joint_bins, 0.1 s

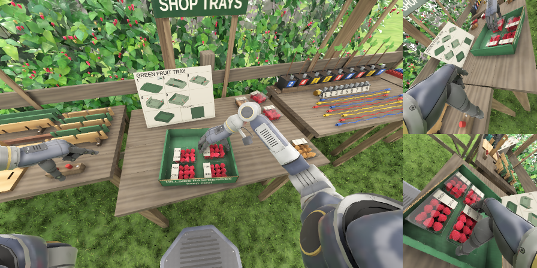R joints 41 52 -63 92 79 -89 -50, 453 -99 69, 0 0 -100, 3 100 0, 96, tips 15 -17 121, 21 108 123, 4 106 125, -12 106 122, -28 102 104. L joints 104 84 -83 100 121 -69 -54, 377 388 162, 10 -10 -99, -70 70 -14, 72, tips 15 12 123, 15 -105 124, 6 -44 75, -10 -40 67, -22 -39 60. Torso joints 520. Base. Head -6 49. Camera 111 -7 579, 66 -7 -75, -10 -100 0

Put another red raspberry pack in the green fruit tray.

131 126 122 128 127 133 125 249 127 126 128 128 129 128 128 129 128 129 128 128 128 128 128 128 127 127 128 127 128 128 192 128 128 128 128 128 128 128 128 128 128 128 128 128 128 128 129 128 128 128 128 128
